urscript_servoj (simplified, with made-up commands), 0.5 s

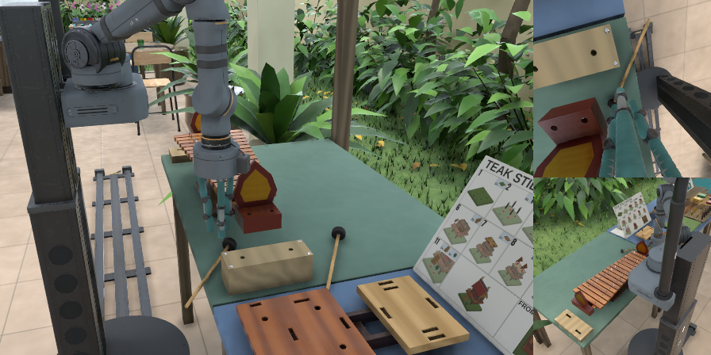R joints 95 -56 53 126 9 2 13, 274 -334 93, 0 1 -100, -88 -48 0, 30. Torso joints 857. Base. Camera 84 -1299 614, 28 88 -38, 95 -30 0
servoj([1.6525, -0.9836, 0.9181, 2.2034, 0.1599, 0.0312, 0.2247])
rq_move(196)
set_torso([0.857])
set_base([0.000, 0.000, 0.0000])

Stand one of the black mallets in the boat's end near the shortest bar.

servoj([1.7263, -1.0612, 1.0184, 2.0953, 0.2248, 0.0298, 0.2569])
